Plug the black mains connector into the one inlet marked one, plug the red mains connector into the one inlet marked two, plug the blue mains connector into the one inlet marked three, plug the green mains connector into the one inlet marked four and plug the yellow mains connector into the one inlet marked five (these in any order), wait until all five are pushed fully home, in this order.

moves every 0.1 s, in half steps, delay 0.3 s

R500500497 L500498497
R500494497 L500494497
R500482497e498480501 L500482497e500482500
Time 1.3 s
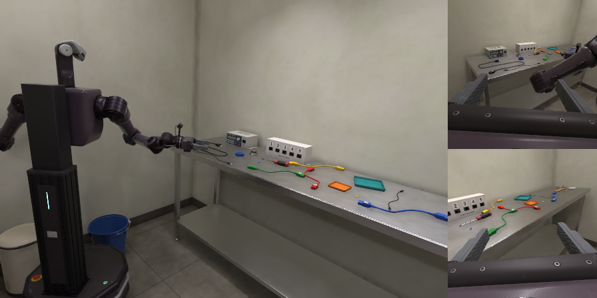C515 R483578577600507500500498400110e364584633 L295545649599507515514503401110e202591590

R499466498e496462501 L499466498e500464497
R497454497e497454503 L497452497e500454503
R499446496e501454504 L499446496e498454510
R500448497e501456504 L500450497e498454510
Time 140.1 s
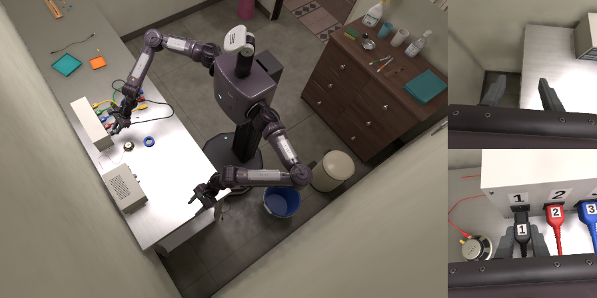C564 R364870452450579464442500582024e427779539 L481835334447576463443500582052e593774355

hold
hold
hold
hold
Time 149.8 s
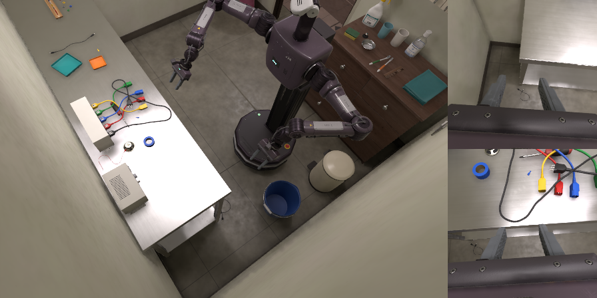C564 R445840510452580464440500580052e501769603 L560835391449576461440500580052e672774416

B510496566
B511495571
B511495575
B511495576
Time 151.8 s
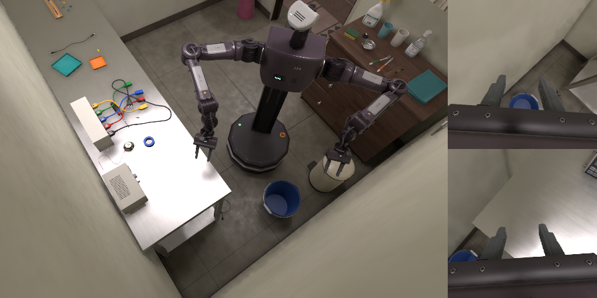C564 R490840399486580441403500524052e474769509 L654835380485576437403500523052e723774470

R519500503
R541504498500500500497
R569506495499500502500
R592510493
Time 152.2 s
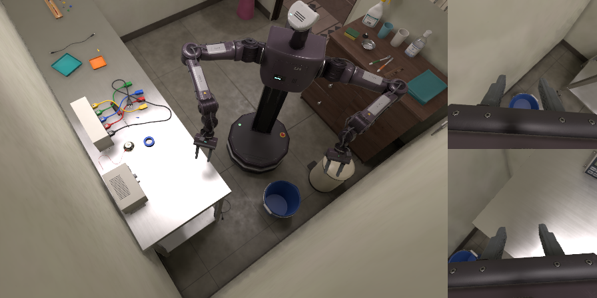C564 R490840399486580441403500524052e474769508 L654835380485576437403500523052e723774470

R604510491497500500500
R609512492e535490427
R610512493498500499495
R610514493497500500493
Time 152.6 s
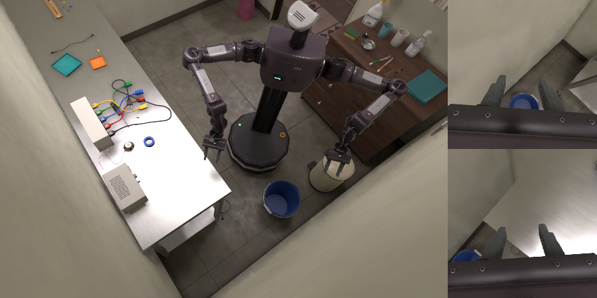C564 R507842397485579441403499524049e478769498 L654835380485576437403500523052e723774470

R607524493
R602536494
R586558494e562526429
R572578495497500500500e557538444
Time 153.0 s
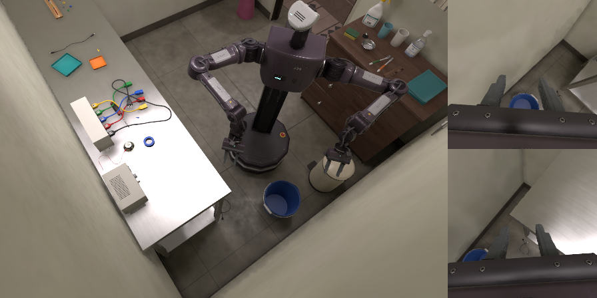C564 R531845395485578440403500524042e488768481 L654835380485576437403500523052e723774470

R545594499e543548461
R523604501e532554474
R506608502497500500500e524556484
R499606504e524550486
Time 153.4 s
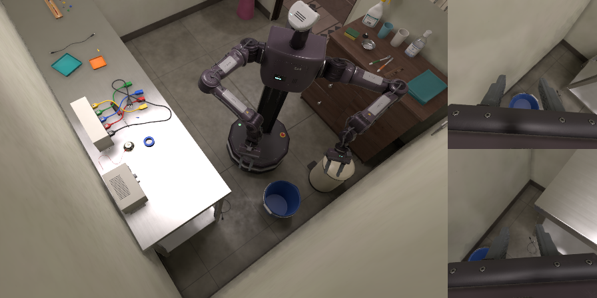C564 R550860393485578439403500524042e500776468 L654835380485576437403500523052e723774470

R497594503e520548491
R496578502e518542494
R496552502e514528496
R497528503e511514496
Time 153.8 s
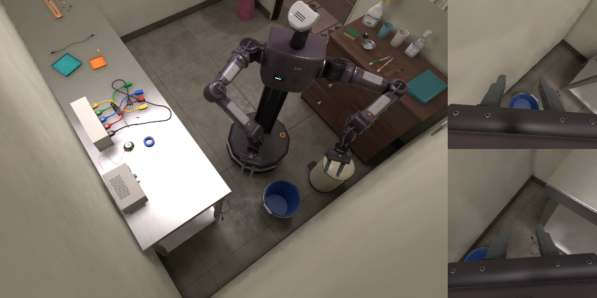C564 R552883393484577438403500524042e505787465 L654835380485576437403500523052e723774470

R497510503
hold
R497500503498500499500
R499498502
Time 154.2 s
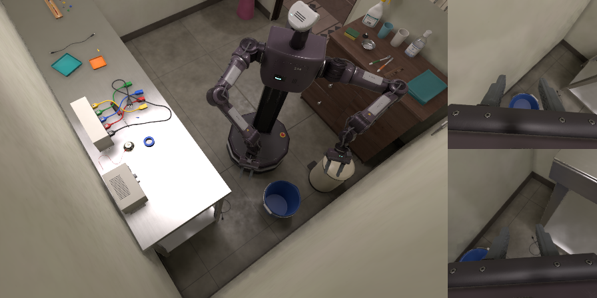C564 R552894393484577438403500524042e508791465 L654835380485576437403500523052e723774470

hold
hold
hold
R497500503
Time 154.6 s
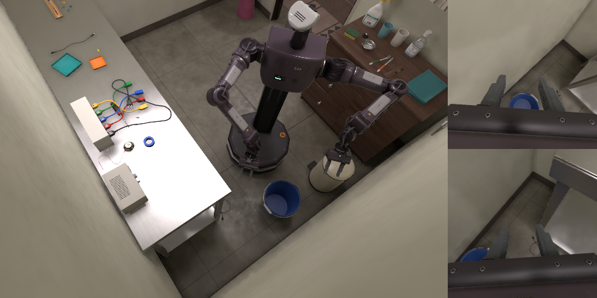C564 R551894393485577438403500524042e507791465 L654835380485576437403500523052e723774470

R497506503e503508500 L497504503e497504495
R499512502e503516500 L497512503e497512495
R500518503e504522498 L500518503e497518495
R500524503e503528497 L499522502e498524496
R499528502e501534498 L499528502e497532495
R499534502e501538498 L497534503e497538495
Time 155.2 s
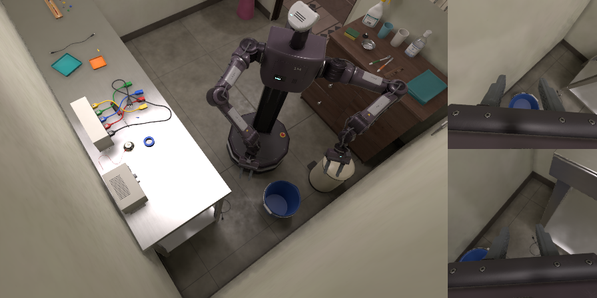C564 R551896393485577438403500524042e507794465 L654837380485576437403500523052e723777470

R499540502e503544500 L497540503e498542496
R499546502e506546499 L499546504e498540496
R497546503e507544498 L500546503e498536496
R499544504e504544498 L499542502e497538495
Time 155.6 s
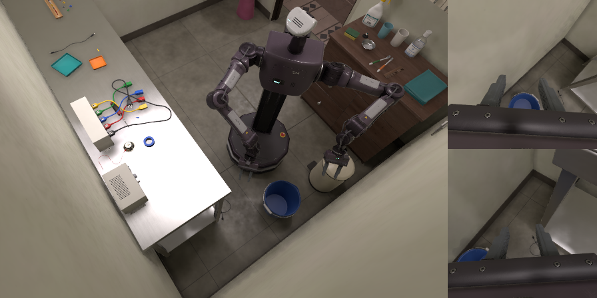C564 R551904393485577438403500524042e507802465 L654844380485576437403500523052e723785470

R499540502e503546500 L499540502e497542495
R499538502e503544500 L497538503e498540496
R499538502e504540498 L499538504e498538496
R499536502e504540498 L499536504e498538496
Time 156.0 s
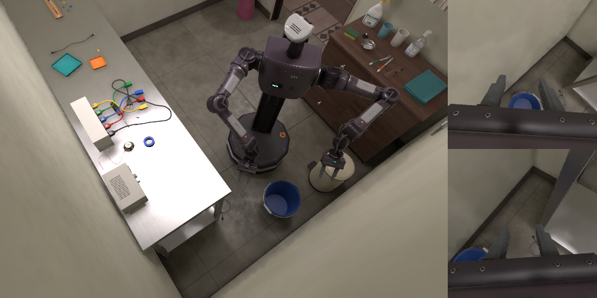C564 R551914393485577438403500524042e508812465 L654855380485576437403500523052e723794470

R499536502e503542500 L499536502e497538495
R499536502e503540500 L499536502e497536495
R499536502e504538498 L499534502e497534495
R500536503e504540498 L499534502e498536496
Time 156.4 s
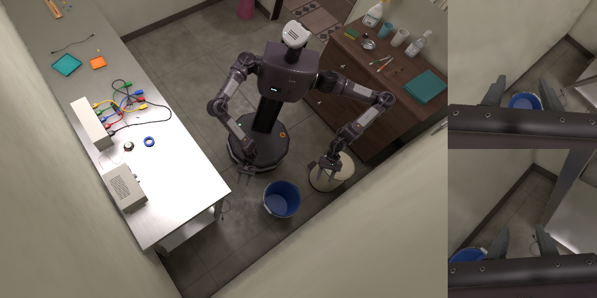C564 R551923393485577438403500524042e508820465 L654864380485576437403500523052e723803470

R500534503e501540498 L497534503e498538496
R499538502e501542498 L499540504e498540496
R499544502e503546500 L497542503e498542496
R499534502e503540500 L499532502e498536496
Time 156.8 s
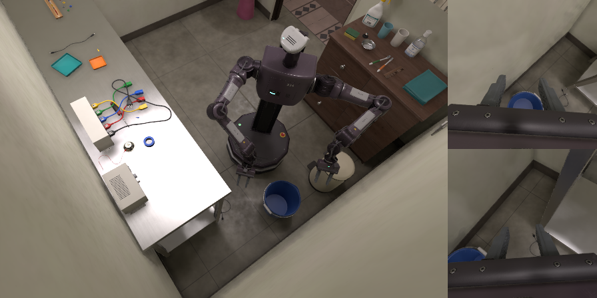C564 R551931393485577438403500524042e508829465 L654872380485576437403500523052e723811470

R499530502e501536498 L500532503e498534496
R499538502e501542498 L499538502e498540496
R500542503e503546500 L499540502e497542495
R499538502e503542500 L499536502e498538496
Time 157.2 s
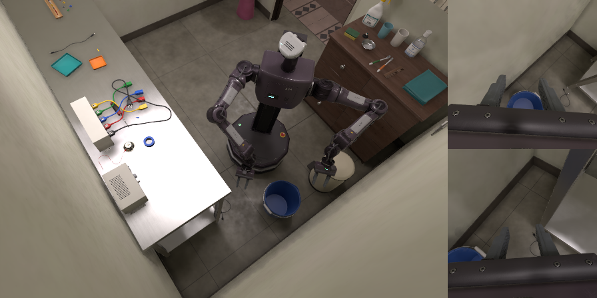C564 R551939393485577438403500524042e508837465 L654880380485576437403500523052e723819470

R499536502e504538498 L499536504e498536496
R497538503e504540498 L499538504e498536496
R499538502e501542498 L499536502e498538496
R499540502e501544498 L499538502e497542495
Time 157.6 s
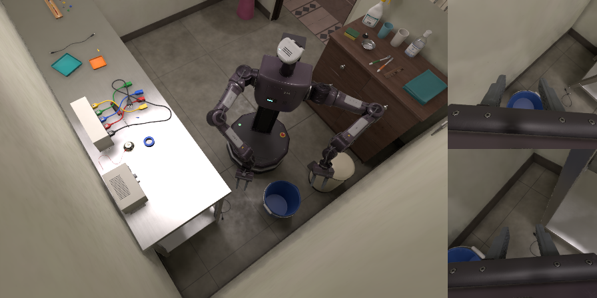C564 R551948393485577438403500524042e508846465 L654889380485576437403500523052e723828470

R499542502e503546500 L499542502e498544496
R500540503e503544500 L499540502e498540496
R499536502e503540500 L499536502e498536496
R500534500e504538498 L499532502e498534496
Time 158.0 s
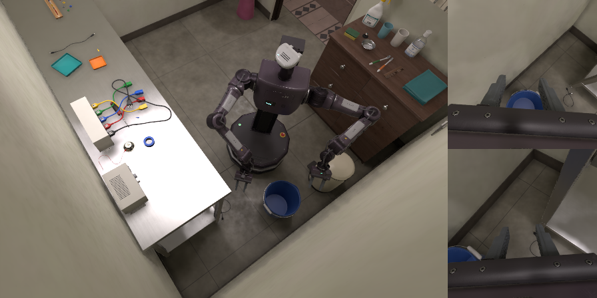C564 R551958393485577438403500524042e508855465 L654898380485576437403500523052e723838470

R499534502e503538497 L500532503e498534496
R499538502e501542498 L499538502e498540496
R499542502e503546500 L497544503e498544496
R499538502e503542500 L499538502e498540496
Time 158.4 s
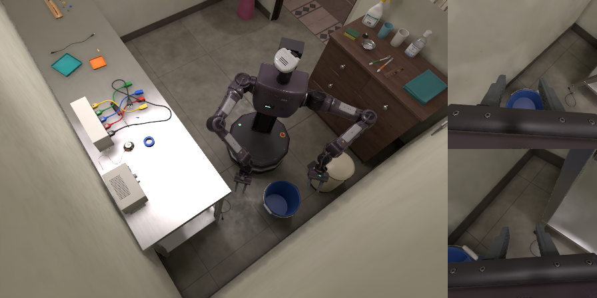C564 R551966393485577438403500524042e508864465 L654907380485576437403500523052e723846470

R500534503e503538500 L499532502e498536496
R499530502e501536498 L500530503e498532496
R499536502e501540498 L500536503e498536496
R499542502e503546500 L499540502e498542496
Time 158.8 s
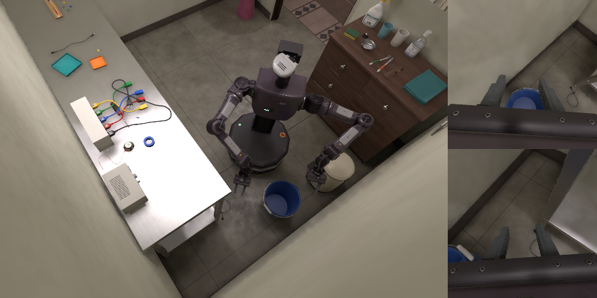C564 R551975393485577438403500524042e508872465 L654916380485576437403500523052e723855469

R502540501e503544500 L499540502e498540496
R500534500e504538498 L499534502e498536496
R499534502e501538498 L499534502e498536496
R499532502e500538500 L499532502e498538496
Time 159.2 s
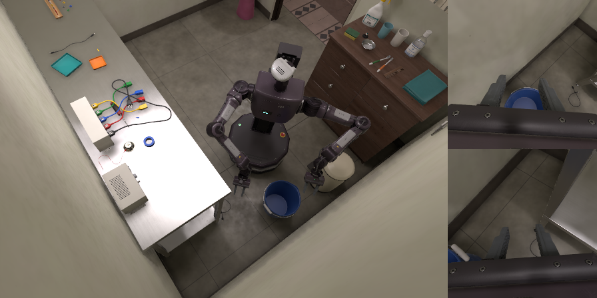C564 R551983393485577438403500524042e508881465 L654924380485576437403500523052e723863469

R499528502e500536500 L499526502e498536496
R499520502e500528500 L500520503e498528496
R499514502e501520498 L500512503e501518496
R499508502e504510498 L499506502e498508496
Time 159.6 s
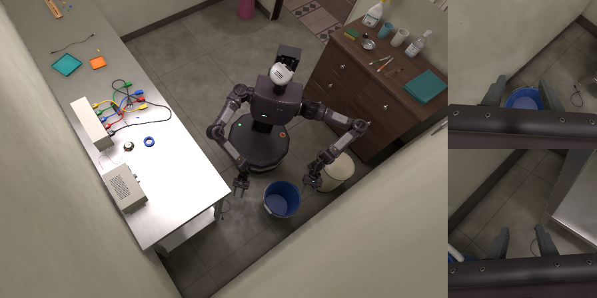C564 R551991393485577438403500524042e507889465 L654932380485576437403500523052e723871469

Re504504498
hold
hold
hold
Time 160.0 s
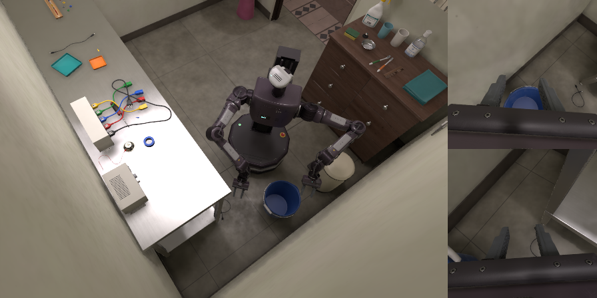C564 R551994393485577438403500524042e507891465 L654935380485576437403500523052e723874469

R500502500 L500502503
R500508500e503514500 L500508503e498508496
R499518502e500524500 L499518502e498518496
R499526502e500530500 L499524502e498528496
R499532502e503534500 L499530502e498534496
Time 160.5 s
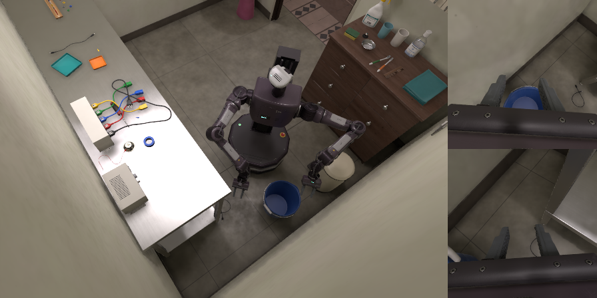C564 R551994393485577438403500524042e508892465 L654935380485576437403500523052e723875470

R499538502e504540498 L499538502e498536496
R500546503e504546498 L499546502e498540496
R502550501e504550498 L499548502e498544496
R500548500e504550498 L499548502e500544497
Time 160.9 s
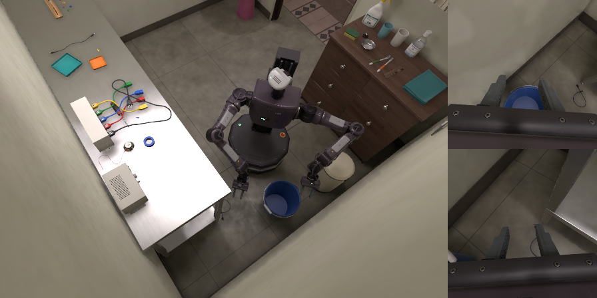C564 R551999393485577438403500524042e508899465 L654942380485576437403500523052e723882469

R500546500e503548500 L499546502e500544497
R499538502e503542500 L499538502e500540497
R499532502e501538498 L500534503e500536497
R500536500e501540498 L500534503e500540497
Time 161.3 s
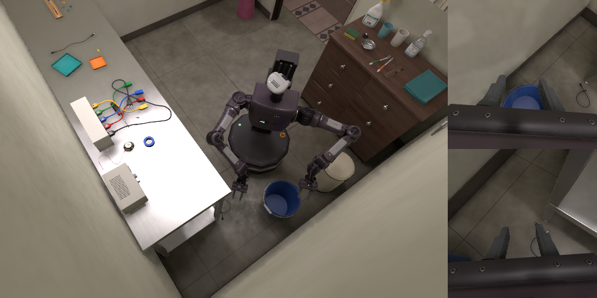C564 R551999393485577438403500524042e508910465 L654953380485576437403500523052e723892469

R500540500e503544500 L499538502e498542496
R499540502e503542500 L499540502e498538496
R499536502e501540498 L499536502e498536496
R500538500e501542498 L499538502e498540496
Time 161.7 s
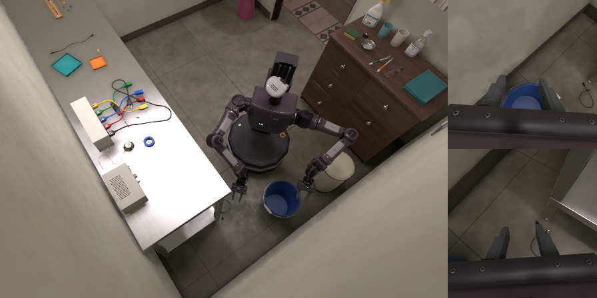C564 R551999393485577438403500524042e508918465 L654961380485576437403500523052e723901469

R500542500e503546500 L499542502e498544496
R500538500e500542500 L500536500e500540497
R499538502e501542498 L502536501e500538497
R499540502e501544498 L499540502e500542497
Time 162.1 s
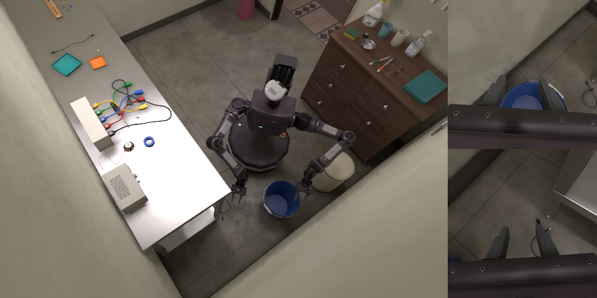C564 R551999393485577438403500524042e508927465 L654971380485576437403500523052e723910469

R502544501e503546500 L499544502e498544496
R500536500e501540498 L499536502e498538496
R499536502e500540500 L499536502e500538497
R499536502e500540500 L499534502e500538497
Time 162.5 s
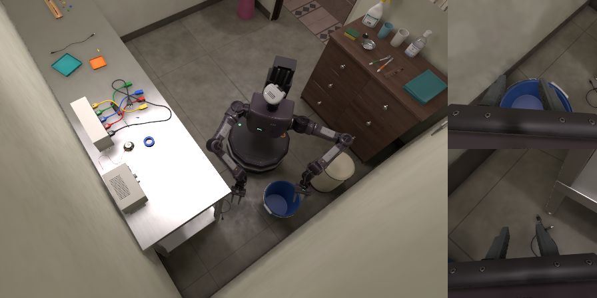C564 R551999393485577438403500524042e508937465 L654980380485576437403500523052e723919469

R500538500e503542500 L502538501e500538497
R500536500e501540498 L500534500e500538497
R500538500e501542498 L499538502e498540496
R500542500e503546500 L499542502e500544497
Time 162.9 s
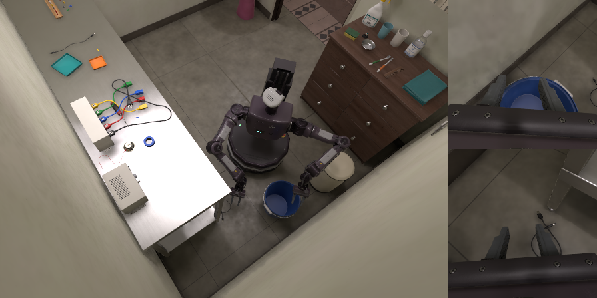C564 R551999393485577438403500524042e508945465 L654988380485576437403500523052e723927469

R499538502e503542500 L499538502e500540497
R499536502e501540498 L500536500e500536497
R500540500e501544498 L499538502e500540497
R502542501e501546498 L500542503e500544497
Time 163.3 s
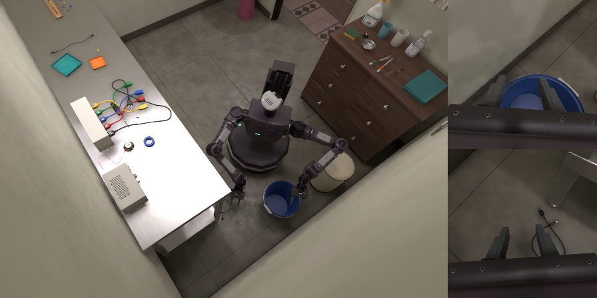C564 R551999393485577438403500524042e508954465 L654998380485576437403500523052e723936469

R500538500e500544500 L500536500e498544499
R500530500e497538500 L500530500e500542497
R499522502e499530502 L499522502e500530497
R499514502e500520500 L499514502e500516497
